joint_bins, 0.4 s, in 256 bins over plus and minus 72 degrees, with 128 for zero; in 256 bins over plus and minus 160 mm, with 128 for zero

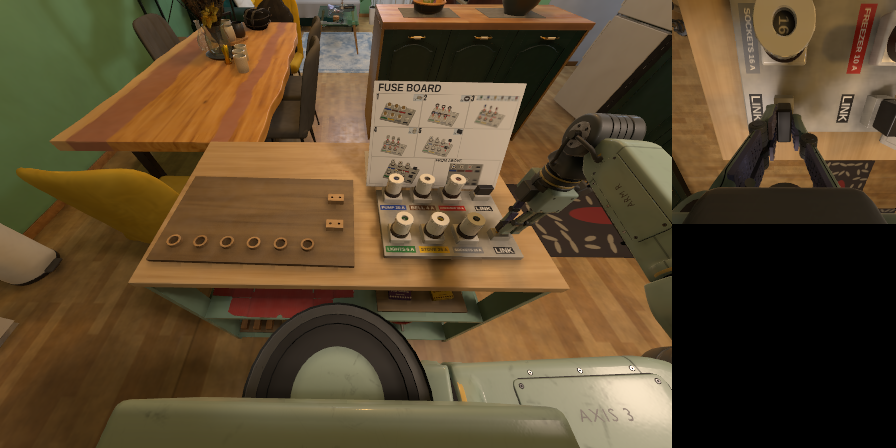R joints 96 98 -86 88 -82 94 83, 579 -435 75, 0 0 -100, 100 0 0, 17. Torso joints 596. Base. Head 1 53. Camera 229 1 537, 60 1 -80, 1 -100 0

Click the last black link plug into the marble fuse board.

128 127 127 128 127 127 128 0 128 128 128 128 128 128
